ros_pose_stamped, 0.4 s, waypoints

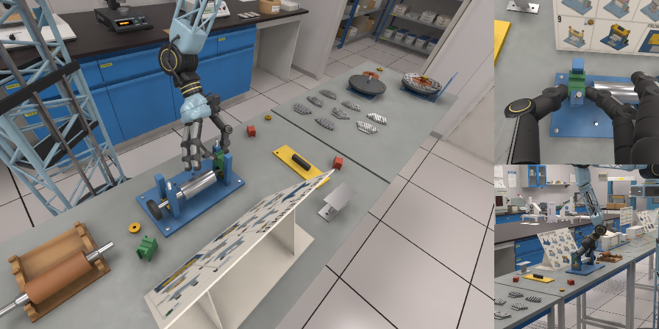R 548 -48 127, 53 -40 -75, -56 -83 5, 22, tips 0 -24 175, 30 95 176, 0 21 178, -30 95 176. Camera 700 -562 626, -8 70 -71, 97 20 9
pose: {position: {x: 0.5480, y: -0.0477, z: 0.1265}, orientation: {x: 0.897, y: -0.265, z: 0.331, w: 0.123}}
gripper: {position: 0.0220}
thumb: {thumb_x: 0.0000, thumb_y: -0.0243, thumb_z: 0.1752}
index: {index_x: 0.0303, index_y: 0.0948, index_z: 0.1765}
middle: {middle_x: 0.0000, middle_y: 0.0210, middle_z: 0.1777}
ring: {ring_x: -0.0303, ring_y: 0.0946, ring_z: 0.1762}

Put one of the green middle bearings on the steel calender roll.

pose: {position: {x: 0.5478, y: -0.0474, z: 0.1136}, orientation: {x: 0.898, y: -0.265, z: 0.329, w: 0.121}}
gripper: {position: 0.0227}
thumb: {thumb_x: 0.0000, thumb_y: -0.0254, thumb_z: 0.1753}
index: {index_x: 0.0303, index_y: 0.0948, index_z: 0.1757}
middle: {middle_x: 0.0000, middle_y: 0.0218, middle_z: 0.1774}
ring: {ring_x: -0.0303, ring_y: 0.0943, ring_z: 0.1764}
